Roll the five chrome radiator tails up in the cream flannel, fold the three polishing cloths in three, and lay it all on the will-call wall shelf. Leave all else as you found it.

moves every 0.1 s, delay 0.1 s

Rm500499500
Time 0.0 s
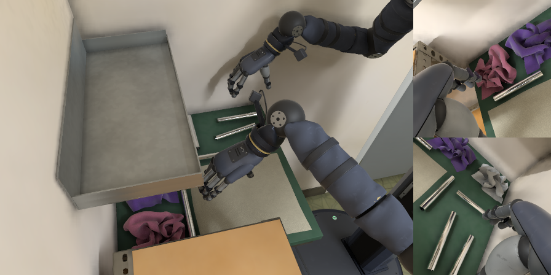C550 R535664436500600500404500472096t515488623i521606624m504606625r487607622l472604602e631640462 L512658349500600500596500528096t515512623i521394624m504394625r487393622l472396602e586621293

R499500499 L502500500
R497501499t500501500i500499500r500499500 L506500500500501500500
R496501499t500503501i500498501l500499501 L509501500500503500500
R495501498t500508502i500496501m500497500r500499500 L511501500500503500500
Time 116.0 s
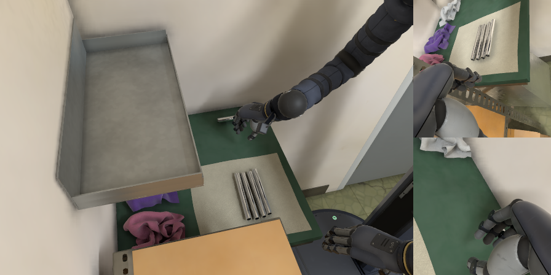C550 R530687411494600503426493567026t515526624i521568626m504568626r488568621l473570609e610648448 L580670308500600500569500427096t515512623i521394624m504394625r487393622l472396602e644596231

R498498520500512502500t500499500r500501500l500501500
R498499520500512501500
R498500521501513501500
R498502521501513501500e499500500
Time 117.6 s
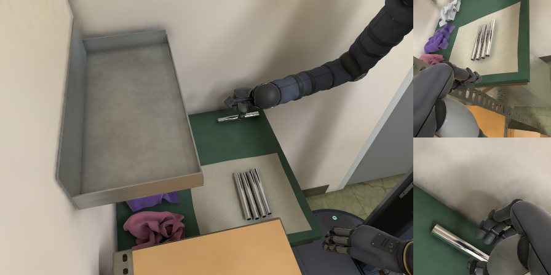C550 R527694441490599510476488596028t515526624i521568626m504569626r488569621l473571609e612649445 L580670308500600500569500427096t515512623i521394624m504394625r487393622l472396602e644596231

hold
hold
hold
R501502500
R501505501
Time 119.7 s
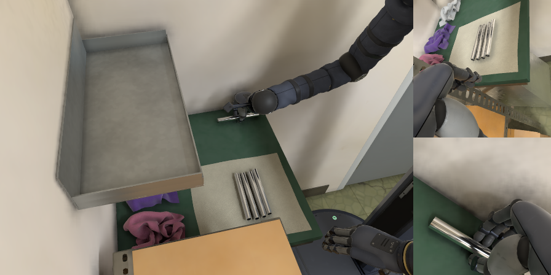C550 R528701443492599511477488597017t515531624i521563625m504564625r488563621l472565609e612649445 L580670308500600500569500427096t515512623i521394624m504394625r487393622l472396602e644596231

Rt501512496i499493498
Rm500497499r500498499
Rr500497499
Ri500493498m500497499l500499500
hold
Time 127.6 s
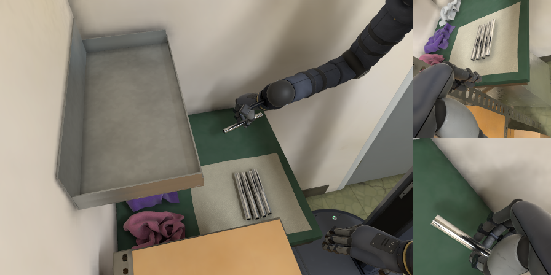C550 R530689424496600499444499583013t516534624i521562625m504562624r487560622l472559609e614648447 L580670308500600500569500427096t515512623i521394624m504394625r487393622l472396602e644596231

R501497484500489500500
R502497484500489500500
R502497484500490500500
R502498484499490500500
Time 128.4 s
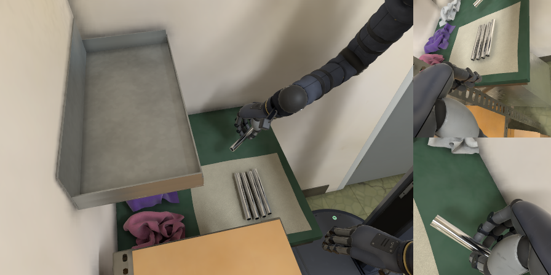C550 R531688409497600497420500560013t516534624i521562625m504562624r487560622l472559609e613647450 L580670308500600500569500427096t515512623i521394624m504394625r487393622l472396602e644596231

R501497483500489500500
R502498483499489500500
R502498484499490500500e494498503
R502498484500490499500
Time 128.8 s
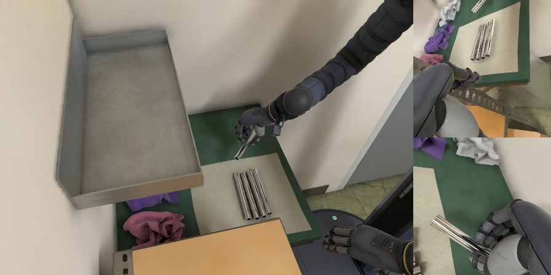C550 R532687402498600496411500546013t516534624i521562625m504562624r487560622l472559609e612647450 L580670308500600500569500427096t515512623i521394624m504394625r487393622l472396602e644596231

R502498483500489500500
R502499482500489500500
R503499482500490500500
R503500482499490500500
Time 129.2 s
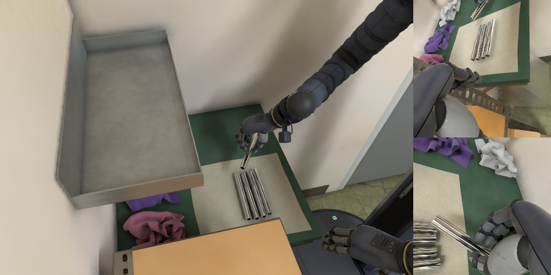C550 R533686394499600497405500531013t516534624i521562625m504562624r487560622l472559609e609647450 L580670308500600500569500427096t515512623i521394624m504394625r487393622l472396602e644596231

R504500481499489500500
R504500481500489500500
R503500481500490500500
R503500481500490500500
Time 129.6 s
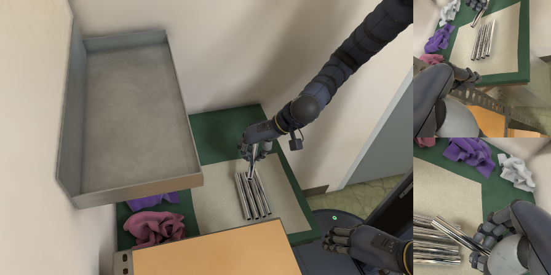C550 R535686385500600496401500515013t516534624i521562625m504562624r487560622l472559609e607647449 L580670308500600500569500427096t515512623i521394624m504394625r487393622l472396602e644596231

R503500481500489500500
R503500482500490500500e491499499
R503500482499490500500
R503501483499490500500
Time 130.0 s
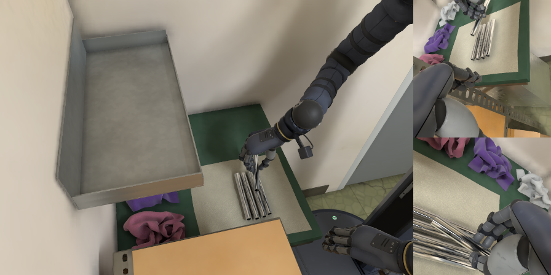C550 R536687377500600496400500500013t516534624i521562625m504562624r487560622l472559609e604647448 L580670308500600500569500427096t515512623i521394624m504394625r487393622l472396602e644596231

R503500484500491500500
R503500486500492500500
R503501487500493500500
R502502489500495500500
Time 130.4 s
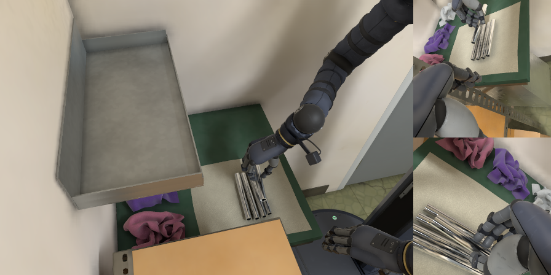C550 R537687370501600496401500486013t516534624i521562625m504562624r487560622l472559609e601647446 L580670308500600500569500427096t515512623i521394624m504394625r487393622l472396602e644596231

R501504491499496500500
R501506494499497500500
R501507496500498500500
R501507497
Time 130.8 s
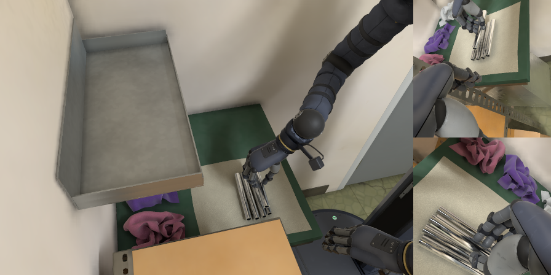C550 R538690367501600496402500480013t516534624i521562625m504562624r487560622l472559609e600647445 L580670308500600500569500427096t515512623i521394624m504394625r487393622l472396602e644596231

R501507498t498511497m501498500
R501506499
R500505499
R500503500
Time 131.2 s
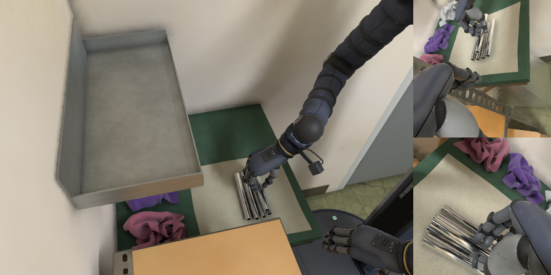C550 R538693366501600496402500480013t515534624i521561625m504562625r487560622l472559609e601648444 L580670308500600500569500427096t515512623i521394624m504394625r487393622l472396602e644596231

hold
hold
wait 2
R500501500
R501502500501499500500
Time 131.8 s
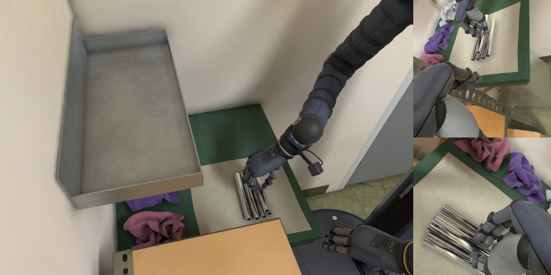C550 R538693366501600496402500480013t515534624i521561625m505562625r487560622l472559609e601648444 L580670308500600500569500427096t515512623i521394624m504394625r487393622l472396602e644596231

R501502500
R500501500500499501500
R501502500
R501502500
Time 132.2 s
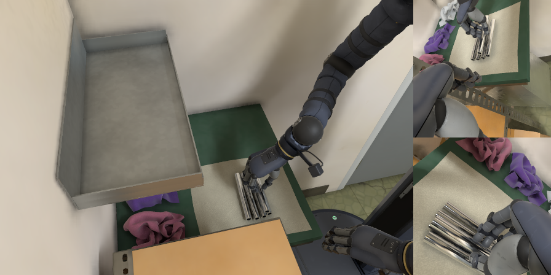C550 R538694366500600497402500479013t515534624i521561625m505562625r487560622l472559609e601648444 L580670308500600500569500427096t515512623i521394624m504394625r487393622l472396602e644596231

R501502500501499500500
R501502500
R501502500t500511496
hold
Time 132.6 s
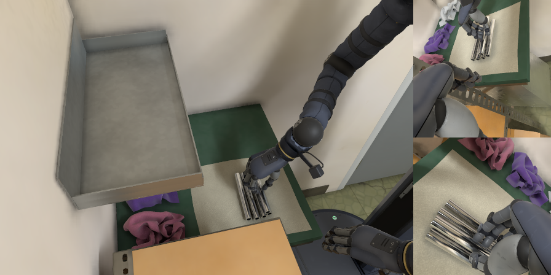C550 R538696366500600498403500478013t515534624i521561625m505562625r487560622l472559609e601648444 L580670308500600500569500427096t515512623i521394624m504394625r487393622l472396602e644596231

R500501500
hold
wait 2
Rt500506498i500496499m500499499r500499500
Rt500500501i500499500m500499500r500499500
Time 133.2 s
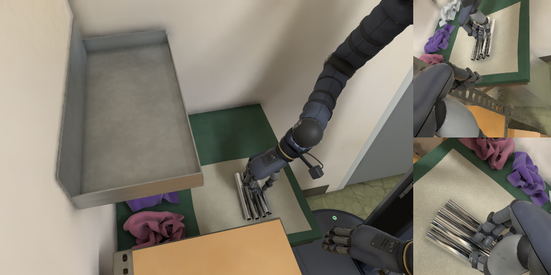C550 R538696366500600498403500478013t515534624i521562625m505562625r487560622l472559609e602648444 L580670308500600500569500427096t515512623i521394624m504394625r487393622l472396602e644596231

Rt500499500i500502500m500502500r500502500l500502500
Rt500498500i500503500m500503500r500503500l500503500
Rr500503500
R501500501t500498500i500501500r500504500l500505500
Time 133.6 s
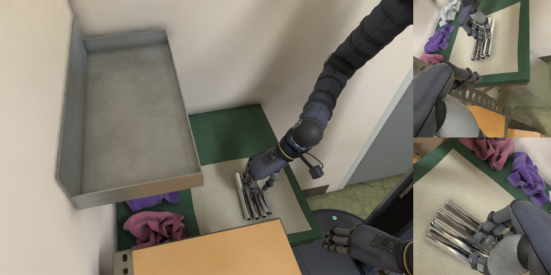C550 R538696366500600498403500478017t515532624i522564625m505564625r487563622l472561609e602648444 L580670308500600500569500427096t515512623i521394624m504394625r487393622l472396602e644596231

Rt500498500l500507500
Rt500498500i499500500
Lr500502500l500501501
R500499500i500501500 L499502503500498500500t500495501i500502501m500501500
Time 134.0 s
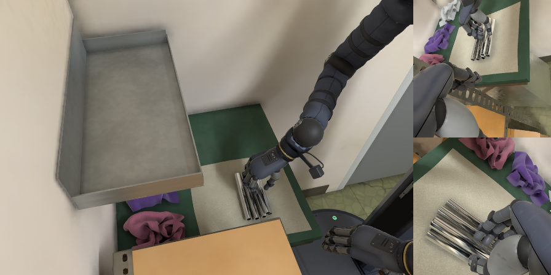C550 R539696366500600498403500478020t515530624i521564625m504565625r487566622l472568609e602648444 L580670308500600500569500427096t515512623i521394624m504394625r487393622l472396602e644596231

R500497500t500499500m500501500 L497504506500496500500t500497501i500503501m500503500r500503500l500502501
R499494500 L495505509500494500500t500496501i500504501m500505500r500504500l500502501
R499493501501499500500 L493507512500493500500t500494500i500506500m500509500r500505500l500505503
R500492501 L491509514500491500500i500505500m500505500r500505500l500506503
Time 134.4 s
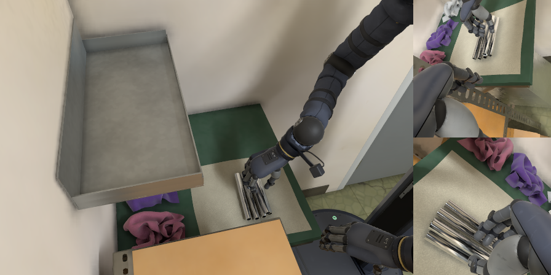C550 R538694366500600498403500477022t515529624i521565625m504566625r487566622l472568609e602648444 L579672311500600500574500432095t515508624i521398625m504398625r488398622l472398604e642600232

R501491501501500500500t500498500i500501500m500501500r500501500l501501500 L491511516500489500500t500492500i500508500m500508500r500508500l500506503
R501491501501500500500 L491511517500489500500r500505500l501507503
R500492502t500498500i500502500m500502500r500502500l500502500 L492510517500489500500t500494500i500505500m500508500r500508500l501507503
R501494505501499500500e496497507 L492509517500489500500t500495500i500505500r500505500l500503501
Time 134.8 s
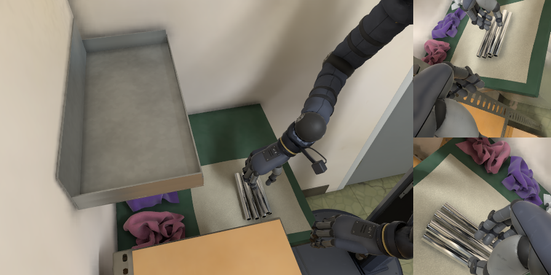C550 R539690366500600499403500477024t515527624i521566625m504566625r487567622l473569609e601648444 L575676318500600500584500445077t515499624i521407625m504407625r488405622l472406608e638610237

R502495508t500498500i500503500m500503500r500503500l500502500 L491509517500490500500t500495500i500505500m500505500r500505500l500504501
R502496509500499500500l500502500 L491508518500490501500t500495500i500505500m500505500r500505500l500503500
R502496509t500497500i500503500m500502500r500503500l500503500 L492508518500489501500t500495500i500505500m500505500r500505500l500503500
R502496508500499500500l500502500 L493508517499489500500t500495500i500505500m500505500r500505500l499500499
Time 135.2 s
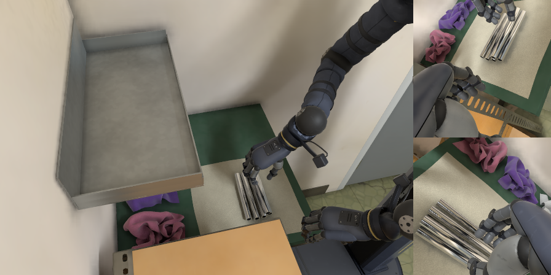C550 R539688370500600500403500475029t515525624i521569625m504569625r487570622l472571609e600646448 L571680326500600501591500459065t515493624i521413625m504413625r488412622l473415610e634621245

R502496508500499500500t500497500m500502500l500502500 L493508517499490500500i500502500m500501500r500506500l499501499
R501496508500499500500 L492507516500491500500t500485499i500508500m500504500l499500498
R501497506500499500500i500501500r500501500 L493506514500492500500t500499500i500501500m500501500r500504500l499497498e492513517
R501498505l500501500 L495504510500493500500t500492500i500505500m500504500l499500498
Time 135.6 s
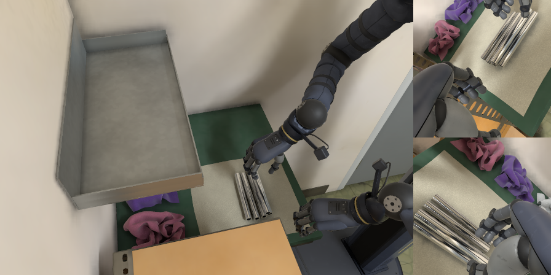C550 R540687373500600500403500474033t515522624i521571625m504571625r487571622l472574609e601645452 L567684333500600500597500474050t515483624i521420625m504418625r488419622l473419611e631630255

R501499504 L497503507500495501500t500503500i500501500r500501500
Lt500502500i500501500l500501500
R501499500
hold
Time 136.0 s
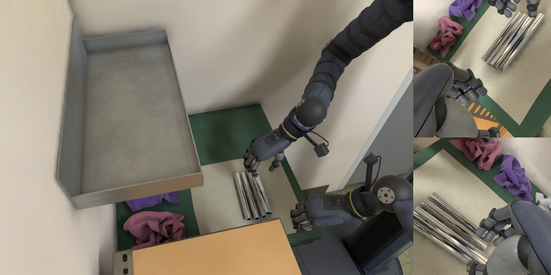C550 R540686375500600500404500474034t515522624i521571625m504571625r487572622l472574609e601644453 L566685336500600500598500480049t515485624i521421625m504420625r488420622l472418609e629633259

hold
hold
R501500500500499499500
R504500499499497499500e508503498
R506499500498495498500e521507495
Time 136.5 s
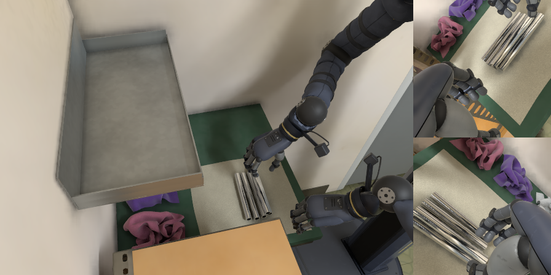C550 R541686374501600500404501473034t515522624i521571625m504571625r487572622l472574609e601644453 L566685336500600500598500480050t515486624i521421625m504420625r488420622l472418609e629633259

R509499502498493498500e530509492
R510499507498492499500e537508491
R511501514498493499500e544506491
R511502521498494500500e547504490
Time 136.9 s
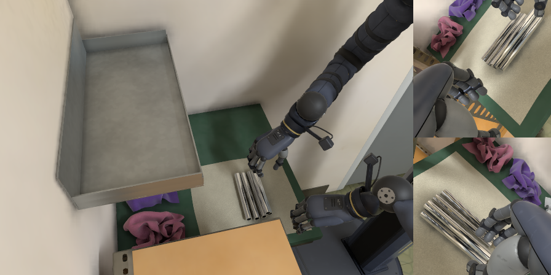C550 R544686376503600497407502464034t515522624i521571625m504571625r487572622l472574609e613647450 L566685335500600500598500480050t515486624i521421625m504420625r488420622l472418609e629633259

R510503527500494502500e548501490 L500500501
R510505531502495502500e545498490
R510505531503497502500e538495491
R508505526503499502500e530495493
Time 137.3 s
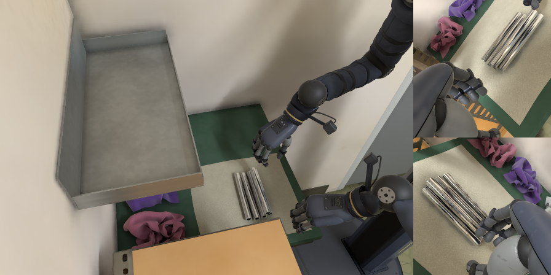C550 R549687387502600497410501456034t515522624i521571625m504571625r487572622l472574609e633647446 L566685336500600500598500480050t515486624i521421625m504420625r488420622l472418609e629633259

R505503518502499502500e519497495
R502501508e508499498
R500500502501500500500
R500500500
